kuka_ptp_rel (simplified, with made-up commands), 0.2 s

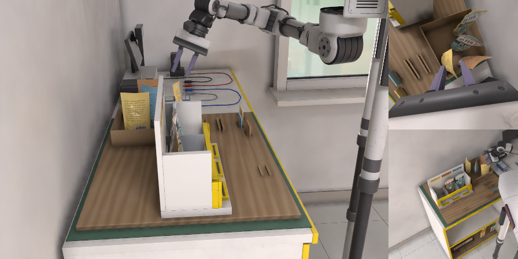R joints 52 93 -72 120 -88 78 -32, 705 134 192, 30 35 -89, 92 15 37, 34. Torso joints 627. Base. Camera 231 1289 527, 32 -86 -40, -94 -34 -3

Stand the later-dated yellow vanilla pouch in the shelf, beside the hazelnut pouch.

PTP_REL {A1 -4.07, A2 1.56, A3 -1.19, A4 -6.72, A5 5.98, A6 4.61, A7 -0.96}
